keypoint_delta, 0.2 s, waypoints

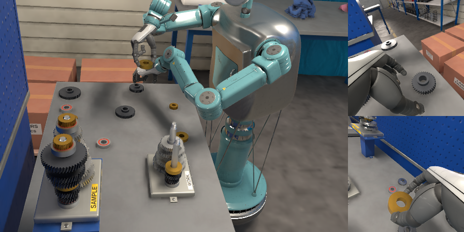R -48 618 1239, 22 91 -36, -85 0 -53, 29, tips 16 17 124, 16 76 125, 6 45 63. L -54 810 1435, -5 91 42, 99 0 13, 47, tips 15 -4 124, 15 -90 125, 6 -43 74. Base. Camera 879, 5 57 82, 100 -10 0

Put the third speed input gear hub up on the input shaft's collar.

R500500500488499493513499508t503526494i503474493m500499501 L475523525503500502494500501t500500500i500500500m500500500 B500500500
